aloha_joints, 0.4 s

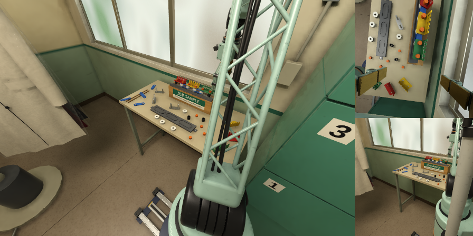R joints 68 23 105 0 51 -68, 290 -642 243, 1 0 -100, 0 -100 0, 176. Torso joints 80. Base. Camera 30 144 665, 45 -58 -68, -79 -61 0
[1.188, 0.403, 1.838, 0.008, 0.899, -1.193, 1.00, 0.080, 0.000, 0.000, 0.000]

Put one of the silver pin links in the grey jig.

[1.185, 0.404, 1.836, 0.000, 0.902, -1.185, 1.00, 0.080, 0.033, 0.000, 0.000]
